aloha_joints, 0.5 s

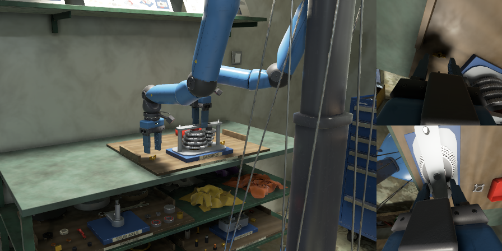R joints -31 15 82 0 -97 -59, 463 20 147, 0 0 -100, 100 0 0, 53. L joints 3 11 72 0 -83 13, 496 234 60, 0 0 -100, 26 -96 0, 50. Torso joints 843. Base. Camera -764 936 483, 80 -56 -22, -57 -82 1
[0.046, 0.195, 1.256, 0.003, -1.454, 0.220, 0.53, -0.549, 0.262, 1.437, 0.004, -1.701, -1.022, 0.56, 0.843, 0.000, 0.000, 0.000]

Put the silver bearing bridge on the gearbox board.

[0.046, 0.194, 1.256, 0.003, -1.454, 0.220, 0.53, -0.548, 0.261, 1.437, 0.005, -1.700, -1.024, 0.00, 0.843, 0.000, 0.000, 0.000]
